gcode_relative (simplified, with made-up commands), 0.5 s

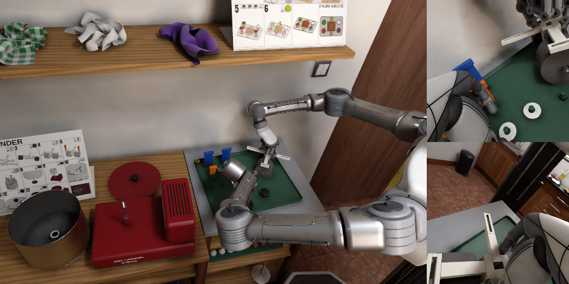R 624 -153 912, -2 -4 -100, -98 18 1, 18, tips 15 28 133, 17 77 135, 7 48 68, -11 46 60. L 658 50 860, -7 -15 -99, -75 66 -5, 25, tips 15 -22 122, 17 -79 123, 7 -47 80, -11 -44 71. Base. Camera 176 842 1915, 46 -58 -67, -74 -67 7

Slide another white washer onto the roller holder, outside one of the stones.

T1 G91 G1 X0.0 Y0.0 Z0.0 A0.0 B0.0 C0.0 S3.5
T2 G91 G1 X-0.2 Y-0.1 Z13.1 A0.0 B0.0 C0.0 S24.5
